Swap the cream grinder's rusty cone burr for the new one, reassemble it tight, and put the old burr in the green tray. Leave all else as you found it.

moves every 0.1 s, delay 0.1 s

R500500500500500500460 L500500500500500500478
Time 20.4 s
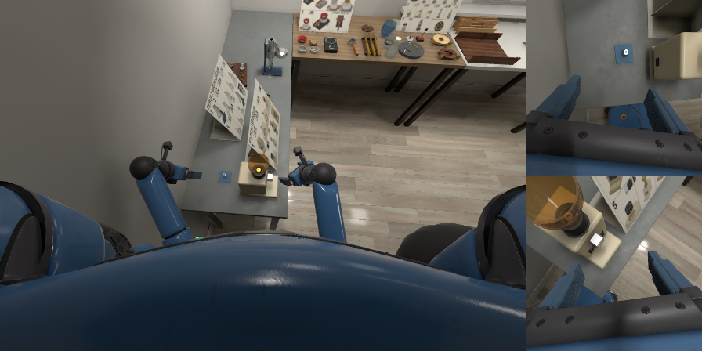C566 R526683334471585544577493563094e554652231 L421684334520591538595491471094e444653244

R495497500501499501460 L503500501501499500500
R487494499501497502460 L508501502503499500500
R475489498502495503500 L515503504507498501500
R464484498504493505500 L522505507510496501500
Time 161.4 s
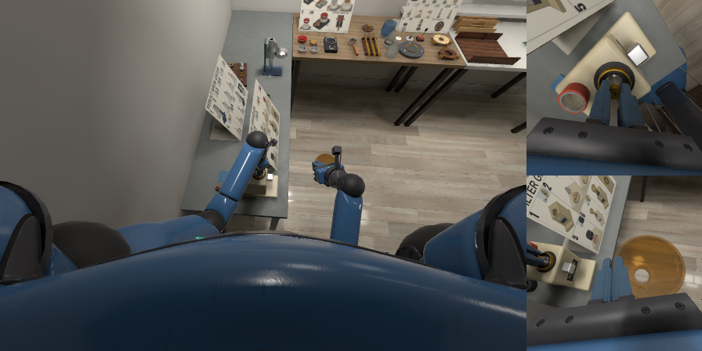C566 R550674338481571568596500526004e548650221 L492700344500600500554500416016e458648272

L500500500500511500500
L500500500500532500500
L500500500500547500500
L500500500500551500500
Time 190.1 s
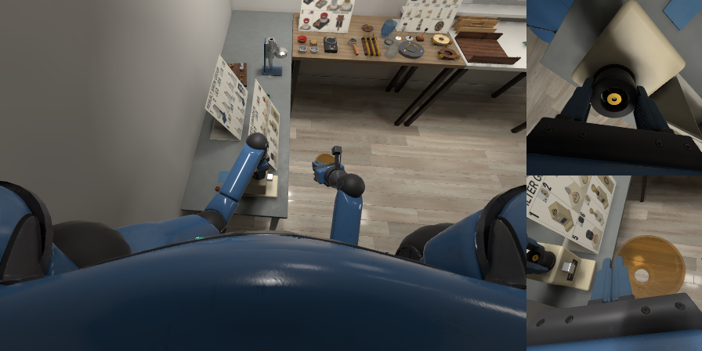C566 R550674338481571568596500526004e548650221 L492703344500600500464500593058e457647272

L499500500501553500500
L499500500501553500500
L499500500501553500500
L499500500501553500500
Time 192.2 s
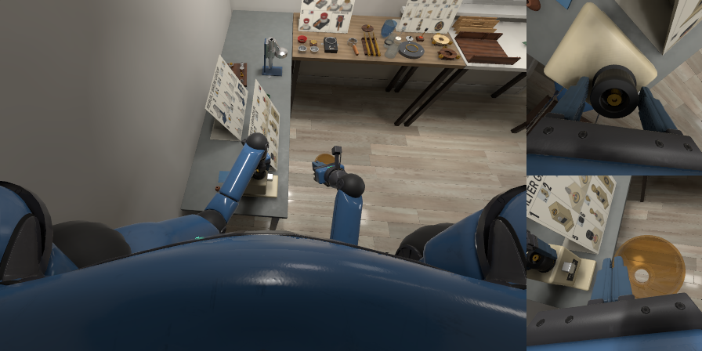C566 R550674338481571568596500526004e548650221 L492703344500600500584500555072e458647272

L500500500501447500500
L500500499500447500500
L500499499500447500500
L500499500500447500500
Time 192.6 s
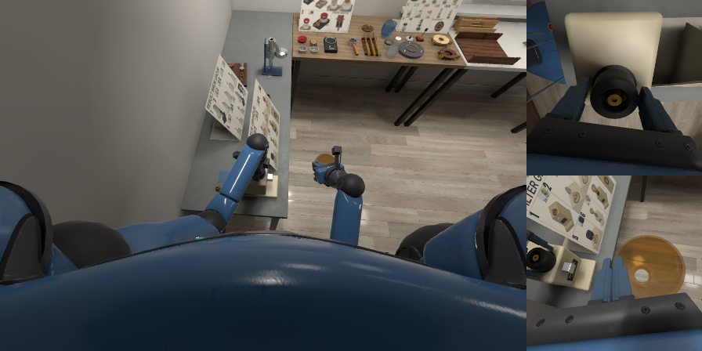C566 R550674338481571568596500526004e548650221 L492703344500600500507500600072e458648272

L500500500500447499500
L500500500500448499500
L499500500500448500500
L500499500500447500500
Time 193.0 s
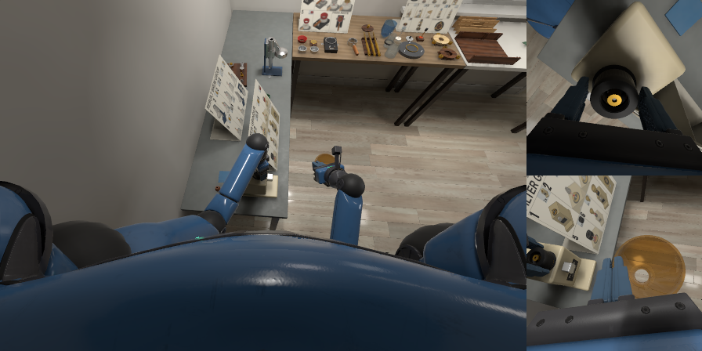C566 R550674338481571568596500526004e548650221 L492704344500600500433500574072e458648272

L500499500500447500500
L500500500500447500500
L500500500500447499500
L500500500500447499500
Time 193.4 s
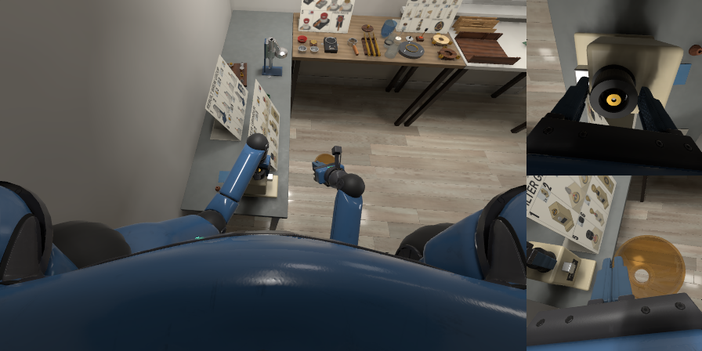C566 R550674338481571568596500526004e548650221 L492703344500600500400500502072e458648272

L500500499500447500500
L500499499500447500500
L500499500500447500500
L500500500500447500500
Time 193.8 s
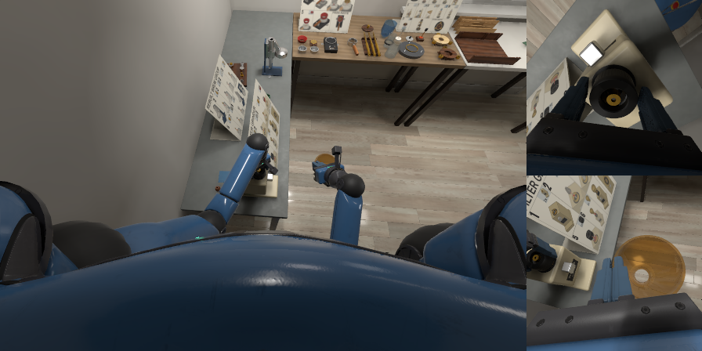C566 R550674338481571568596500526004e548650221 L492703344500600500423500436072e458648272

L500500500500447499500
L500500500500448499500
L500500500500448500500
L500500500500451500500
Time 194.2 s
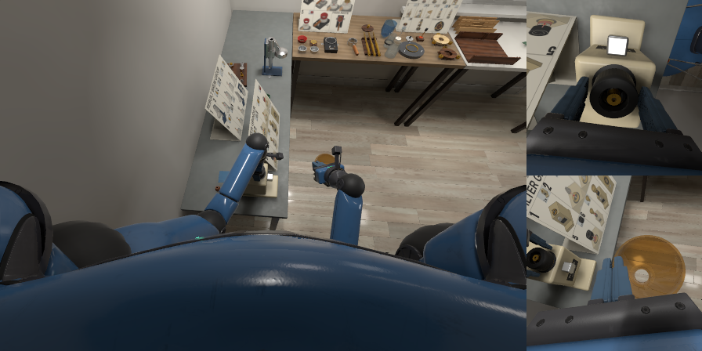C566 R550674338481571568596500526004e548650221 L492703344500600500504500400072e458647272

L500499500500469500500
hold
hold
L500500499500500500476
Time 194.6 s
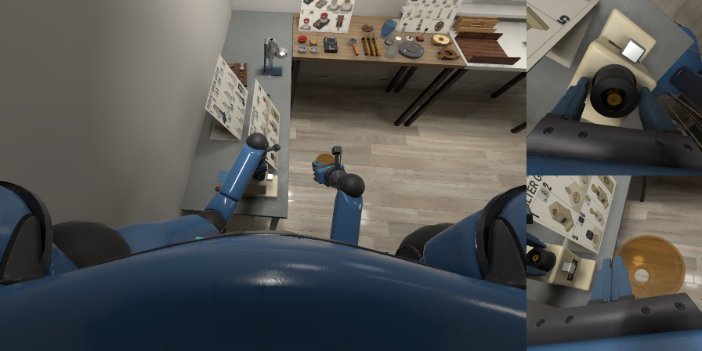C566 R550674338481571568596500526004e548650221 L492703344500600500531500405072e458647272

hold
L500500500
hold
hold
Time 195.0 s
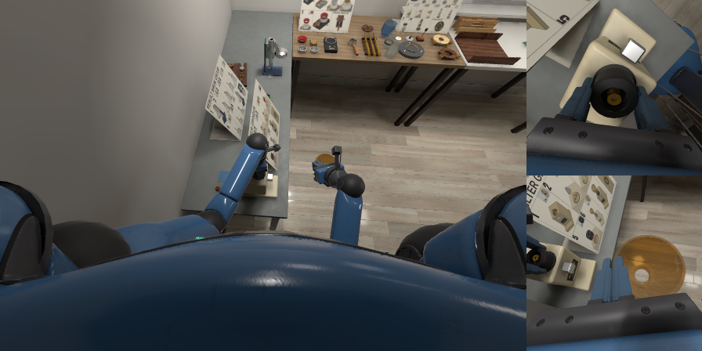C566 R550674338481571568596500526004e548650221 L492703344500600500531500405059e458647272

hold
L500500500500504500500
L500500500500523500500
L500500500500543500500
L500500500500551500500
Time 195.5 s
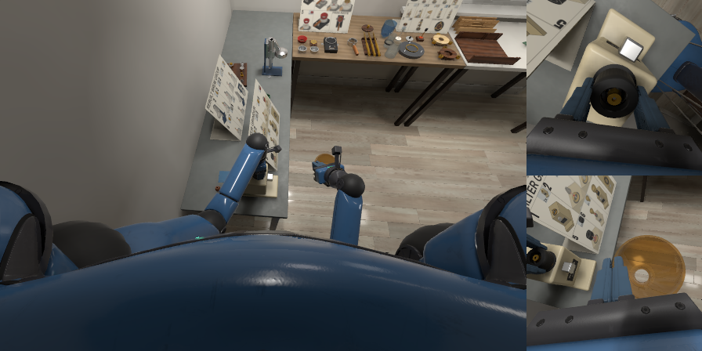C566 R550674338481571568596500526004e548650221 L492703344500600500507500400059e458647272

L500500499500552500500
L500500499500553500500
L500500499500554500500
L500500499500553500500
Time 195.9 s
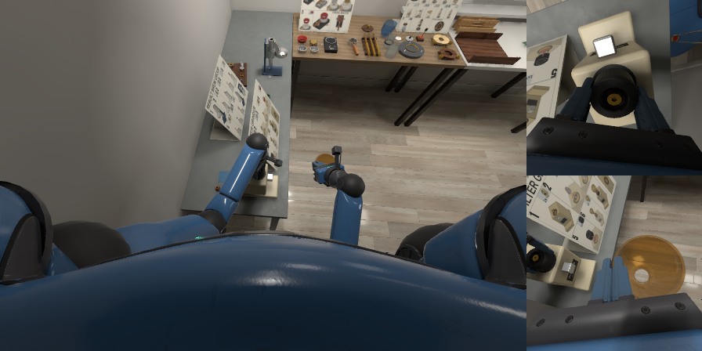C566 R550674338481571568596500526004e548650221 L492703344500600500441500420059e458647272

L500500499500553500500
L500500499500553500500
L500500499500553500500
L500500499500553500500
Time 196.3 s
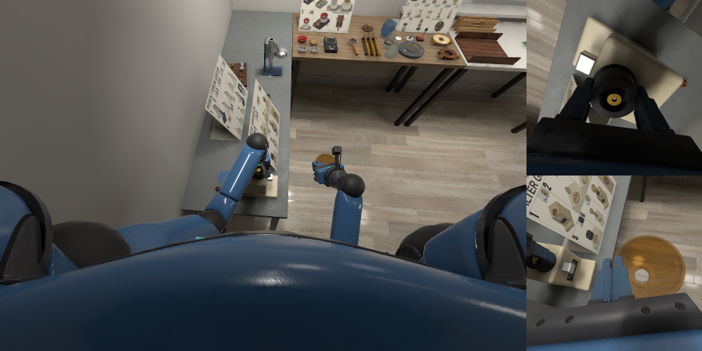C566 R550674338481571568596500526004e548650221 L492703344500600500401500488059e458647272

L500500499500553500500
L499500499500553500500
L499500499500553500500
L499500499500552500500
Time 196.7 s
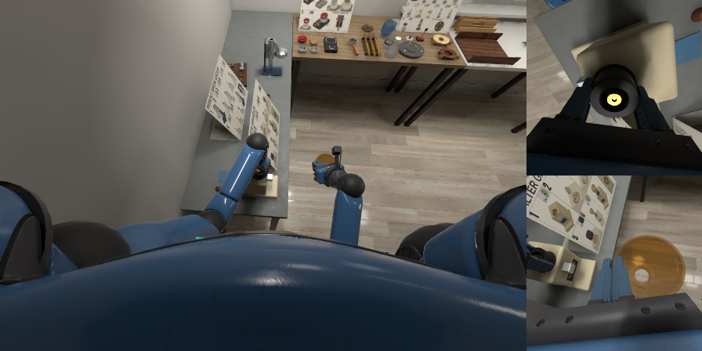C566 R550674338481571568596500526004e548650221 L492704344500600500423500564059e458647272

L499500499500552500500
L499500499500553500500
L499500499500553500500
L499500500501553500500
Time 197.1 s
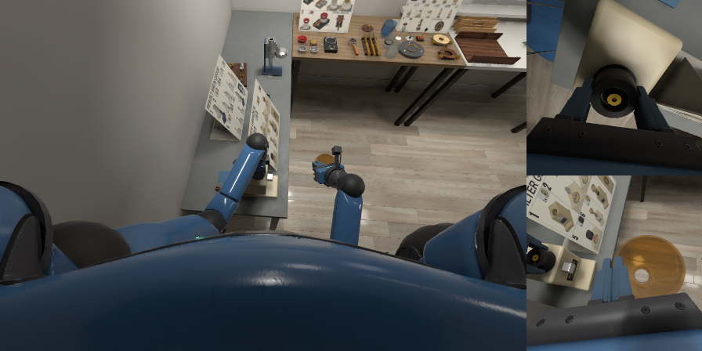C566 R550674338481571568596500526004e548650221 L492704344500600500494500600059e457647272

L499500500501553500500
L499500500501553500500
L499500500501553500500
L499500500501553500500
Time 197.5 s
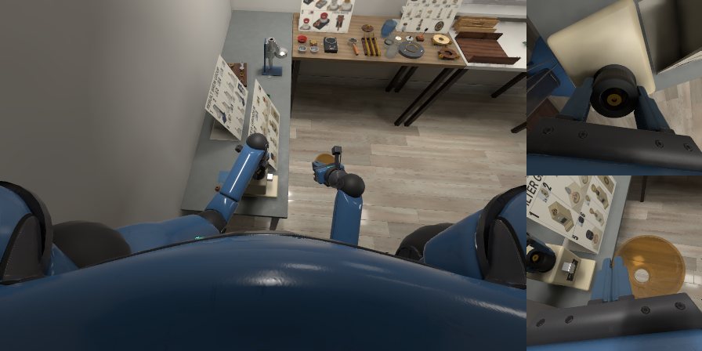C566 R550674338481571568596500526004e548650221 L492704344500600500575500566059e457647272

L499500500500549500500
L499500500500530500500
L500500500500511500500
hold
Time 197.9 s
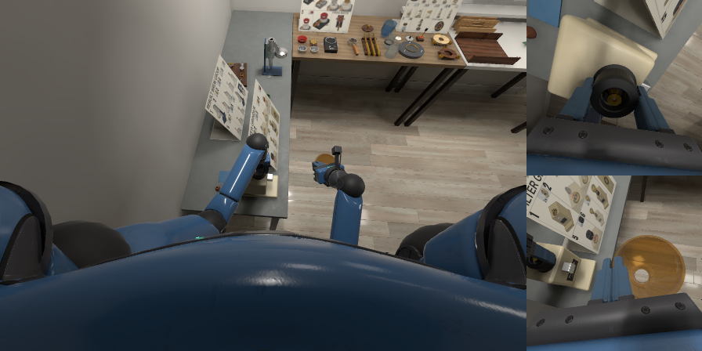C566 R550674338481571568596500526004e548650221 L492704344500600500599500516059e457647272

hold
L499500500500499500513
hold
hold
hold
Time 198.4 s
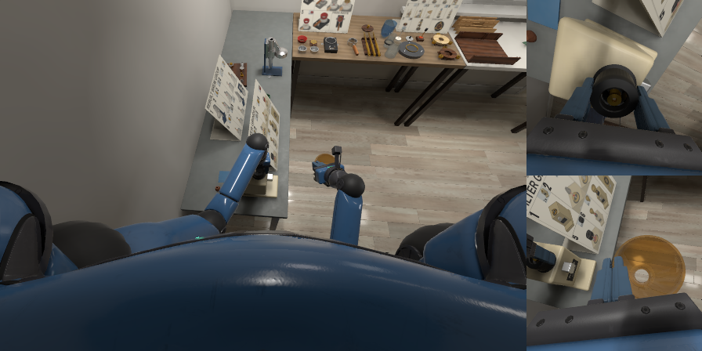C566 R550674338481571568596500526004e548650221 L492704344500600500599500514061e457648272

hold
hold
L501499500500497500500
L501499500500478500500
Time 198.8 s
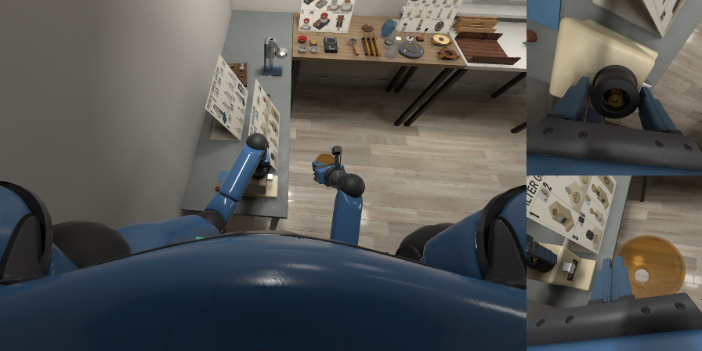C566 R550674338481571568596500526004e548650221 L492704344500600500599500514072e458647272

L500500500500457500500
L500500500500449500500
L500500500500447500500
L500500500500447500500
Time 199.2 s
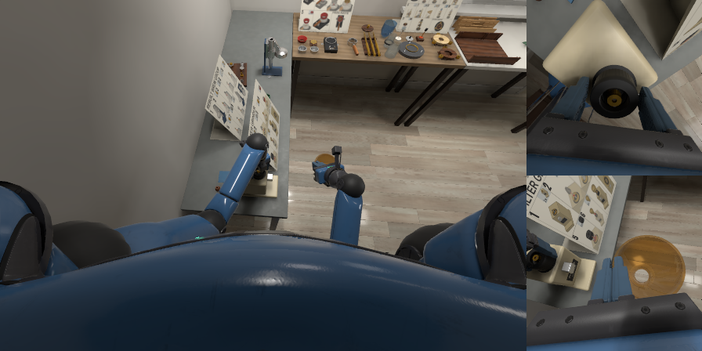C566 R550674338481571568596500526004e548650221 L492704344500600500578500563072e457647272

L500500499500447500500
L500499499500447500500
L500499500500447500500
L500500500500447500500
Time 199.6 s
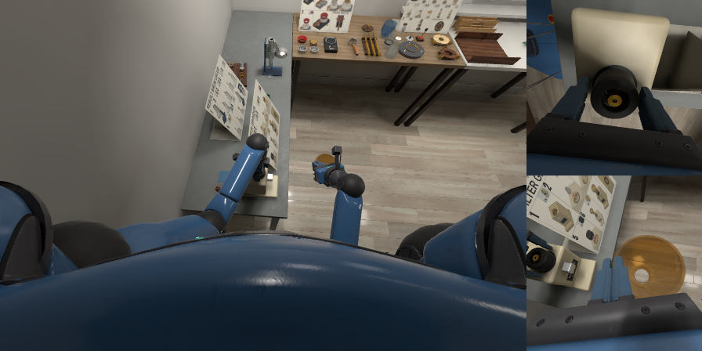C566 R550674338481571568596500526004e548650221 L492704344500600500507500600072e458648272

L500500500500448500500
L500500500500448500500
L500499500500447500500
L500499500500447500500
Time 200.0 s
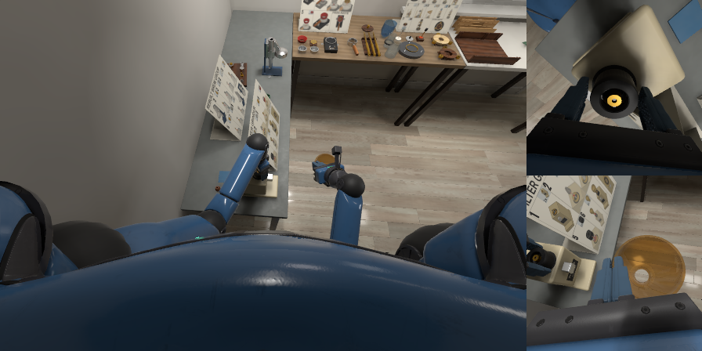C566 R550674338481571568596500526004e548650221 L492704344500600500433500574072e458648272

L500500500500447500500
L500500500500447500500
L500500500500447500500
L499500499500447500500
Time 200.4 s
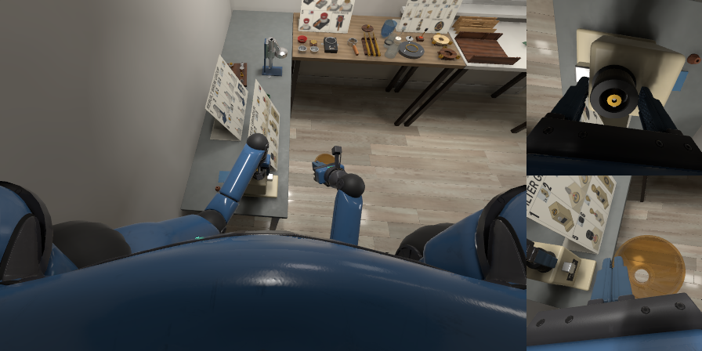C566 R550674338481571568596500526004e548650221 L492704344500600500400500502072e458647272

L499500499500447499500
L500500500500447499500
L500499500500448500500
L500499500500448500500
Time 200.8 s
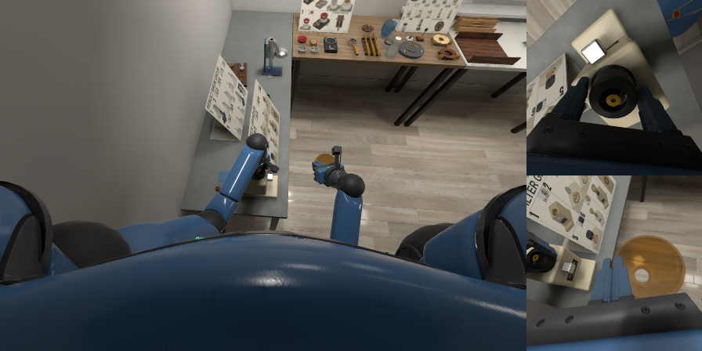C566 R550674338481571568596500526004e548650221 L492704344500600500438500422072e458647272

L500500500500447500500
L500500500500447500500
L500499500500451500500
L500499500500469500500
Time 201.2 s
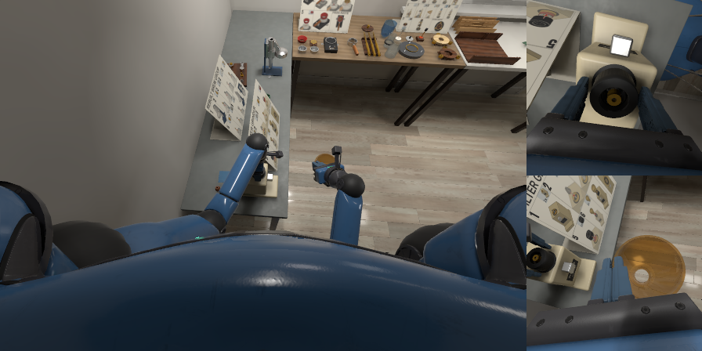C566 R550674338481571568596500526004e548650221 L492704344500600500513500401072e457647272

L500500500
hold
L500500499500500500476
hold
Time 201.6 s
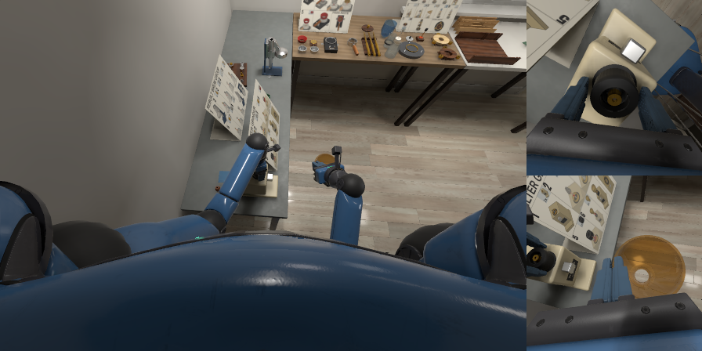C566 R550674338481571568596500526004e548650221 L492704344500600500531500405072e458647272

hold
hold
hold
hold
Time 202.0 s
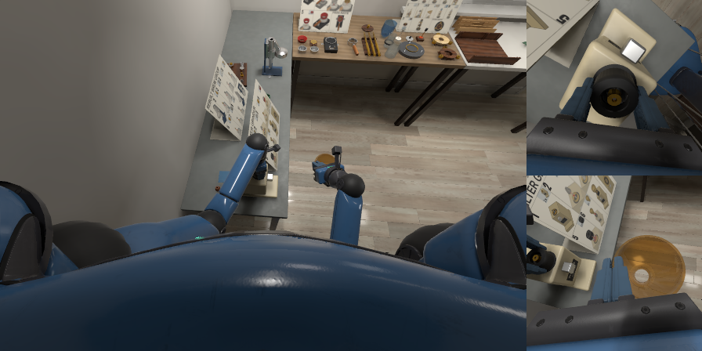C566 R550674338481571568596500526004e548650221 L492704344500600500531500405058e458648272

L500500500500504500500
L500500500500523500500
L500500500500543500500
L500500500500551500500
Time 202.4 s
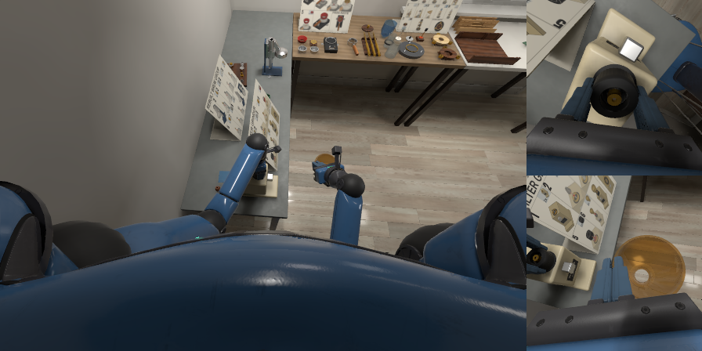C566 R550674338481571568596500526004e548650221 L492704344500600500507500400058e458647272

L500500499500553500500
L500500499500553500500
L500500499500553500500
L500500499500553500500
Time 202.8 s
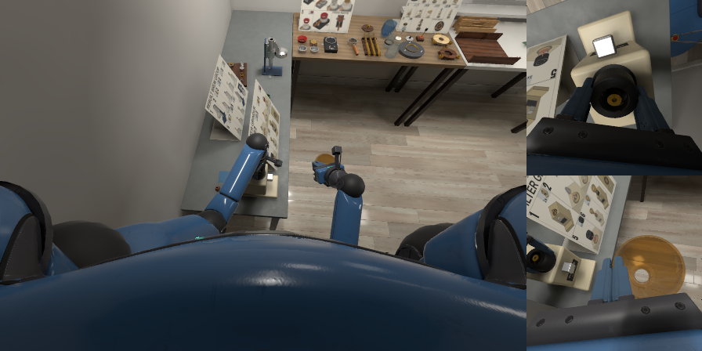C566 R550674338481571568596500526004e548650221 L492704344500600500441500420058e458647272

L500500499500553500500
L500500499500553500500
L500500499500553500500
L500500499500553500500
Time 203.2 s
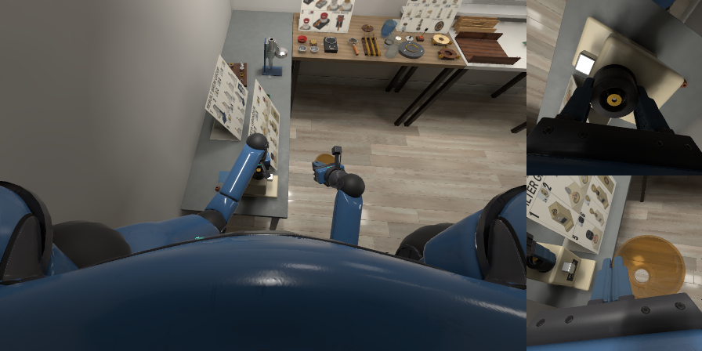C566 R550674338481571568596500526004e548650221 L492704344500600500401500488058e458647272

L500500499500553500500
L499500499500553500500
L499500499500553500500
L499500499500553500500
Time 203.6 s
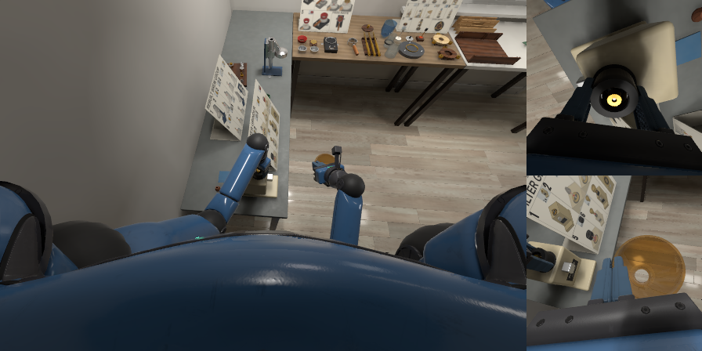C566 R550674338481571568596500526004e548650221 L492704344500600500423500564058e458647272

L499500499500553500500
L499500499500553500500
L499500499500553500500
L499499499500552500500
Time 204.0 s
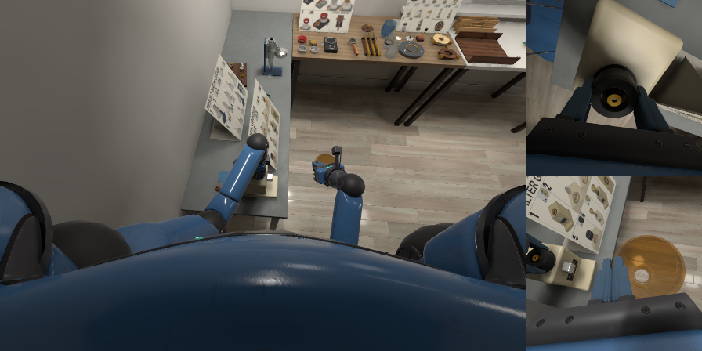C566 R550674338481571568596500526004e548650221 L492704344500600500494500600058e457647272

L499499500500553500500
L499499500500553500500
L499499500500553500500
L499499500500553500500
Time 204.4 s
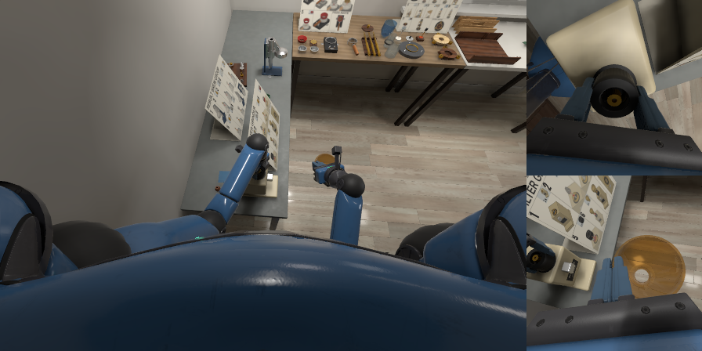C566 R550674338481571568596500526004e548650221 L492704344500600500568500573058e457648272

L499499500500549500500
L499499500500531500500
L499499500500513500500
L499499500500507500500
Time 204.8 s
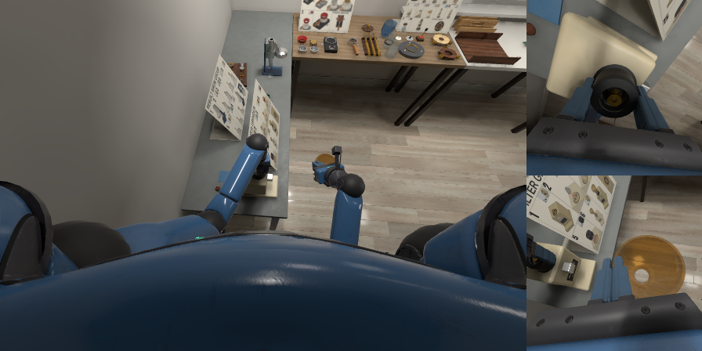C566 R550674338481571568596500526004e548650221 L492704343500600500598500520058e457648272

hold
L499499500500506500514
hold
hold
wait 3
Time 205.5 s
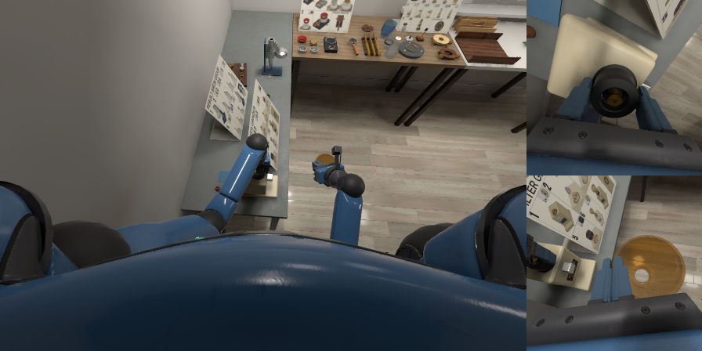C566 R550674338481571568596500526004e548650221 L492704343500600500598500518071e457648272

hold
L501500500
hold
hold
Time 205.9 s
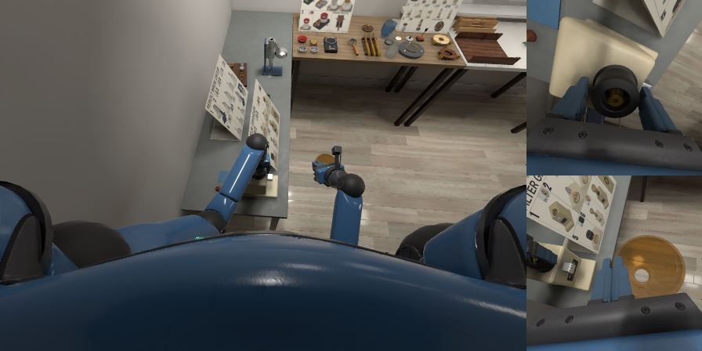C566 R550674338481571568596500526004e548650221 L492704344500600500599500515072e457648272

hold
R491500500500497500500 L500492500
R480500500500494500500 L500483500501500500470
R467501499500490500500 L499478500
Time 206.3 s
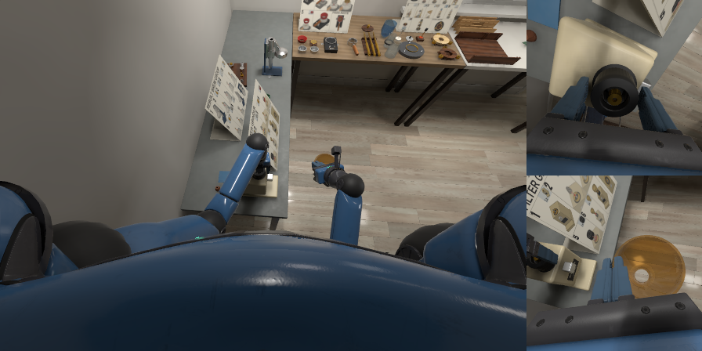C566 R549674338480571568596500528004e548650221 L492703344500600500599500514072e458647272

R456502499500486500500 L497476500502501500500
R449502499500485501500 L487478501506501500500
R445502499500484501500 L475484500510499500500
R444502499500484501500 L461496498512497500500
